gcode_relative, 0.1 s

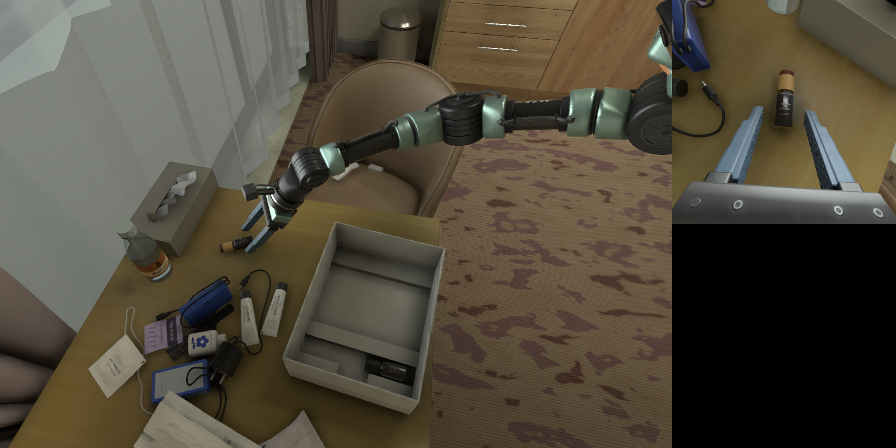R 461 -568 30, 46 -43 -78, -62 -79 7, 48. Camera 726 -122 740, -47 -35 -81, -59 81 -2

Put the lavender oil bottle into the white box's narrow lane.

G91 G1 X1.7 Y-2.3 Z-2.0
